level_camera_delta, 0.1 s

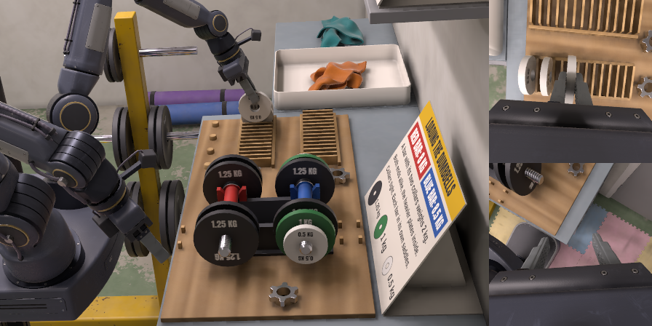R -217 781 1128, 37 90 23, 52 0 -85, 69. L -38 879 1917, 43 90 -2, -5 0 -100, 13. Base. Camera 1853, -4 49 87, 100 7 0

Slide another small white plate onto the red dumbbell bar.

R500500500500500500500 L495470454500500499494 B500500500
